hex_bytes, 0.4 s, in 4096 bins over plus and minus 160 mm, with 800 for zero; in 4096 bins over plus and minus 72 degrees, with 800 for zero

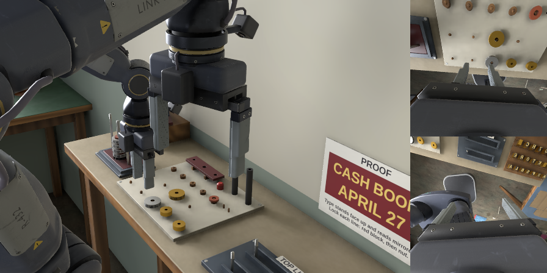R -9 268 555, 0 100 0, 78 0 -62, 110. L -133 518 946, 0 100 0, 55 0 -84, 45. Camera 567, 0 41 91, 100 0 0

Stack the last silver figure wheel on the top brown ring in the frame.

80080080080080080000081C9848DB800800800984
